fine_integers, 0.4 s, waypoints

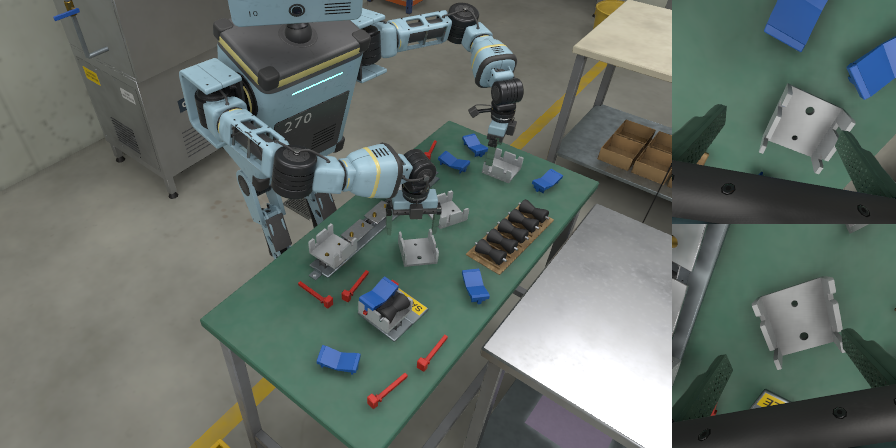R 487 26 96, 0 0 -100, 61 79 0, 110. L 408 467 94, 0 -1 -100, -42 91 -1, 110. Base. Camera 1202 -788 1150, -57 44 -69, 63 77 -3
48727,2578,9610,-10139,-29697,12,11000,40812,46660,9373,6774,-30671,134,11000,0,0,0

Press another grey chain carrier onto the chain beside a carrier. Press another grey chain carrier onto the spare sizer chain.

49989,4342,7781,-9038,-30109,-102,11000,42187,51116,7561,3728,-31204,119,11000,7,-3,-1
